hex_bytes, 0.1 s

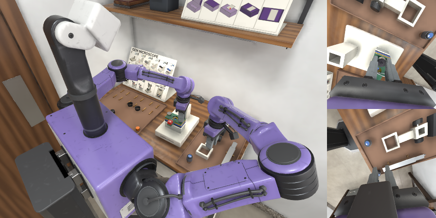R 209 640 525, 0 100 0, 72 0 70, 22. L 97 673 728, 1 100 0, -37 1 -93, 23. Base. Camera 812, 0 64 77, 100 0 0

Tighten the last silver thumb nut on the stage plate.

800800800800800800C34800800800800800800D07800800800
